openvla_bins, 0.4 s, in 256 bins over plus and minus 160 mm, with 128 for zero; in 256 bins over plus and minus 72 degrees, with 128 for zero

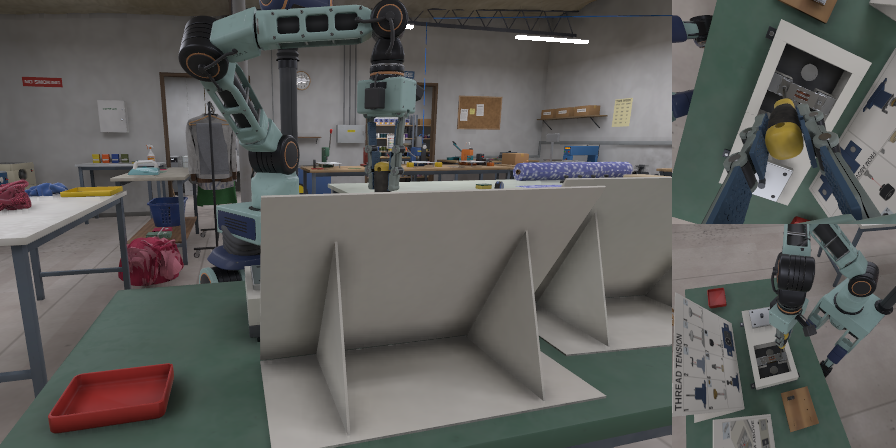R 93 -88 791, -1 98 20, 80 13 -59, 31. Base. Camera 318, 0 -98 -20

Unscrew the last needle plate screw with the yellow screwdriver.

129 124 121 128 179 138 0 128 128 128
